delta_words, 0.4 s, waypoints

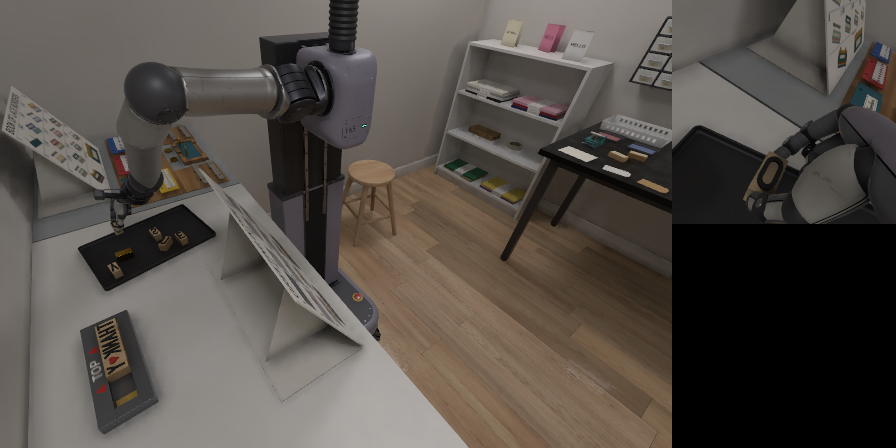R -553 547 647, -35 88 -31, -65 1 76, 19, tips 12 16 104, 13 60 105, 6 36 54, -8 35 49. Base. Camera 1416, 3 63 78, 100 -4 0

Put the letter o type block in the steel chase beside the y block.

R right 25 up 8 near 76 tipnear 2 ccw 19 tipright 3 close 15t501512498i501488497m500501499r500500499 B500500500
